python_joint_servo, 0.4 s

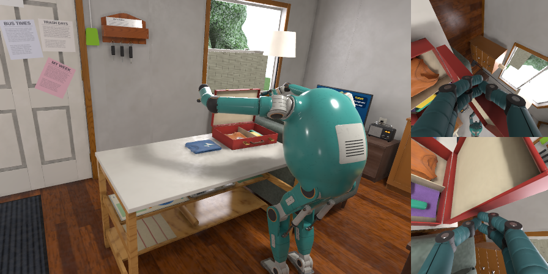R joints 92 54 -51 62 108 -47 -7, 760 -137 261, 52 66 -54, 69 5 73, 0, tips 0 -5 145, 12 5 146, -12 3 146. L joints 78 73 -43 74 -68 45 -6, 719 305 264, 63 -55 -55, 68 6 73, 0, tips 0 7 145, 12 -2 146, -12 -1 145. Torso joints 406. Base. Camera -975 1093 684, 86 -38 -34, -39 -92 6
right.servo_j([1.605, 0.935, -0.891, 1.073, 1.877, -0.823, -0.115])
right.gripper.move(0.000)
right.move_thumb(0.000, -0.005, 0.145)
right.move_index(0.012, 0.005, 0.146)
right.move_middle(-0.012, 0.003, 0.146)
left.servo_j([1.360, 1.280, -0.748, 1.284, -1.195, 0.793, -0.101])
left.gripper.move(0.000)
left.move_thumb(0.000, 0.007, 0.145)
left.move_index(0.012, -0.002, 0.146)
left.move_middle(-0.012, -0.001, 0.145)
torso.move(0.406)
base.move(0.000, 0.000, 0.000)

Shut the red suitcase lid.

right.servo_j([1.587, 0.994, -0.905, 1.193, 1.864, -0.839, -0.012])
right.move_thumb(0.000, -0.003, 0.144)
right.move_index(0.012, 0.004, 0.146)
right.move_middle(-0.012, 0.001, 0.145)
left.servo_j([1.340, 1.335, -0.754, 1.375, -1.185, 0.811, -0.026])
left.move_thumb(0.000, 0.005, 0.144)
left.move_middle(-0.012, -0.002, 0.145)
